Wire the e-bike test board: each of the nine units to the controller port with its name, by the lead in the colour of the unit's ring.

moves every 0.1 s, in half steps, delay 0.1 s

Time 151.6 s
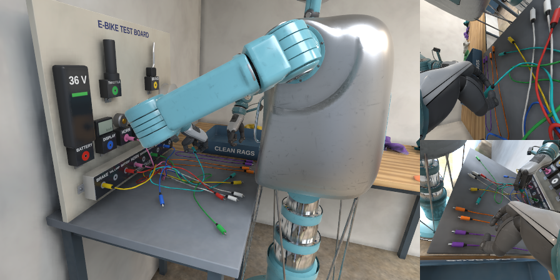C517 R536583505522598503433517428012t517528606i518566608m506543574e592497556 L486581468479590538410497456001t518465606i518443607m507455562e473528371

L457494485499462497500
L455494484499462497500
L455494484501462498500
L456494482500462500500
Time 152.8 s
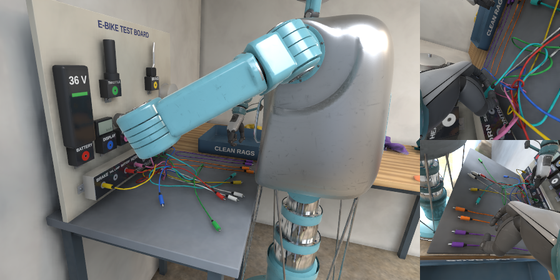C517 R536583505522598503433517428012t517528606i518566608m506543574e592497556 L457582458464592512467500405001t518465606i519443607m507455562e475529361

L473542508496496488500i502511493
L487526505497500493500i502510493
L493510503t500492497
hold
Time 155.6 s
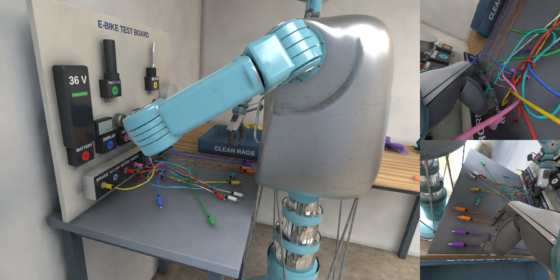C517 R536583505522598503433517428012t517528606i518566608m506543574e593497556 L447590461470595509471500404000t519464605i519443607m507455562e474530368

L476494500
L481496499502498501500
hold
hold
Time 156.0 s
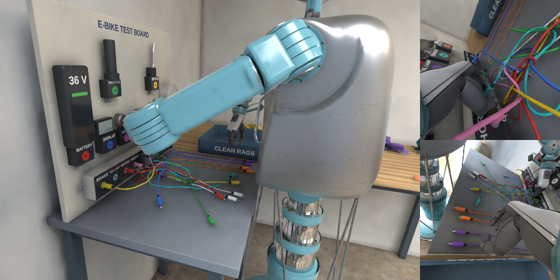C517 R536583505522598503433517428012t517528606i518566608m506543574e593497556 L446590461469595509471499404000t519464605i519443607m507455562e474530369

L491496499
L501500498
L504500501
L506500499t501482490
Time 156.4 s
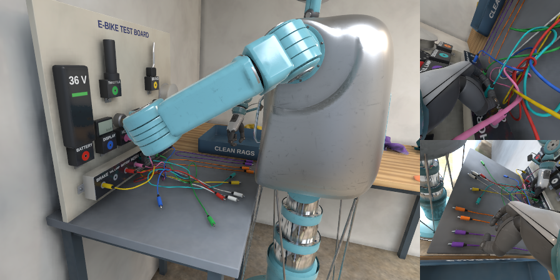C517 R536583505522598503433517428012t517528606i518566608m506543574e592497556 L446590461469595509472500404000t518464605i519443607m507455562e474530368

L503500499
Lt501487494i503516488
Lt500496498i501506497
L500500500t500501500i499500500
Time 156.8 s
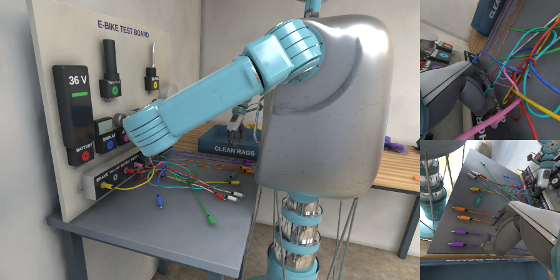C517 R536583505522598503433517428012t517528606i518566608m506543574e592497556 L446590461469595509472500404001t517465605i519442607m507455562e474530368

Lt500501500i499499500
L500500500t501501501i500498500
Lt500502500i500498500
Lt500506500i500494499m500501502
Lt499508501i499493499m500502506
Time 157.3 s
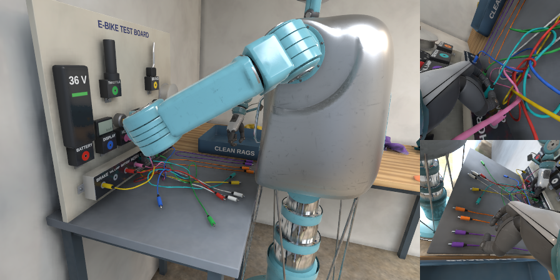C517 R536583505522598503433517428012t517528606i518566608m506543574e592497556 L446590461469595509472500404004t518467606i518439608m507455562e474530368

Lt499506501i499495500m500502507
Lt500501501m500501507
R500500500500502500500 L501498498m499500506
R495498497502516504500 L509484497e494488491
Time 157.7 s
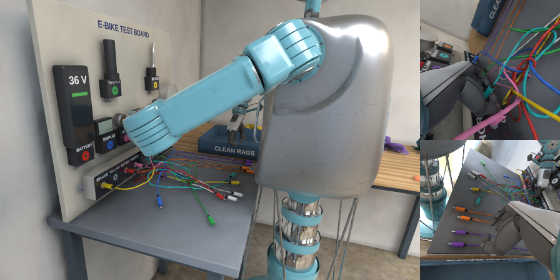C517 R536583505522598503433517428012t517528606i518566608m506543574e593497556 L446590461469595509472500404012t517472607i517433608m507457570e474530368

R488498492504530505500 L522470493m500499503
R487498491504536505500 L535458485498498499500
R488498489503538507500 L544456474496496495500i500501500m500500501
R488498489504538508500 L557460459494494491500
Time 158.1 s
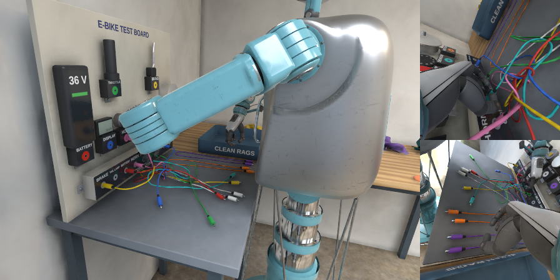C517 R533583503518598501417516447012t517528606i518566608m506543574e595499556 L453582458470595508473499404012t518472607i517433608m506456574e473527362

R488498489505538506500 L567466444490492486500
R488498489507538504500 L571474435490492483500
R489498488507538504500 L570480432488490482500
R489498488507540504500 L570488429487488479500
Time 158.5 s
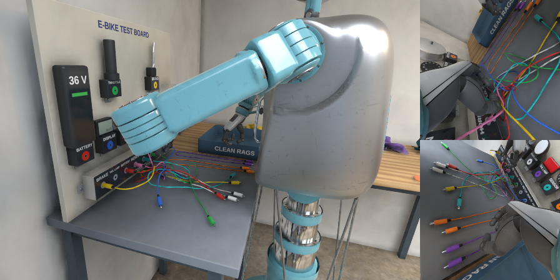C517 R531583501515599500406515469012t517528606i518566608m506543574e595504555 L466576446478598501478496403011t518472607i517434608m506457574e475524351

R489498488507540504500 L567494427487486477500
R491500489507538504500e473522494 L562506423487486477500
R491500489507538504500 L557516423487484477500
R492500487508538503500 L548528426486484474500
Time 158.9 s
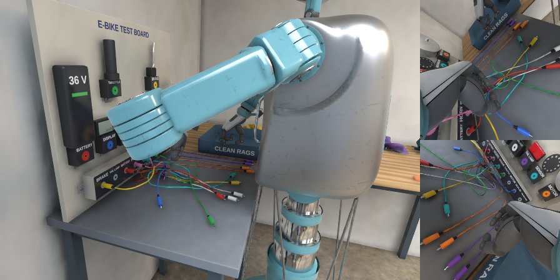C517 R529582499512599501401512498012t517528606i518566608m506543574e589509554 L480576430494599490487490401011t518472607i517434608m506457574e479521338

R492500487508538503500 L536534433488486475500
R492502487507538500500 L524534446491488482500
R493502486507538500500 L516528462495490487500
R495502487507536500500 L508516481496494492500
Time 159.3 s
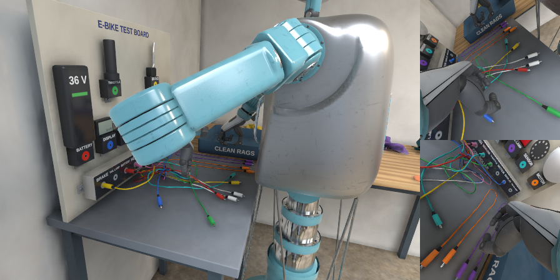C517 R527583496512599503404511526012t517528606i518566608m506543574e580516550 L488582417511598483495484401011t518472607i517434608m506457574e484519330

R495502487507536500500e446530473
R495502487508538498500
R495502487508538498500t500497500i500502500
R496502485508538498500t499492501i499508500
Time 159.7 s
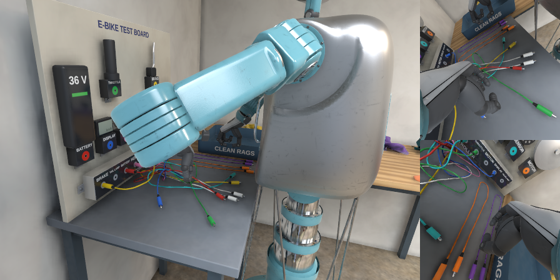C517 R526583493513599505415509552012t517528606i518566608m506543574e569523543 L489584415513597482496482402011t518472607i517434608m506457574e484519330

R496502485509538497500t498489502i498513502
R496504485508536496500t497484510i498516510e455524460
R496504485507536497500t498485515i498514517e441496465
R497504486507538497500t501487514e425464468
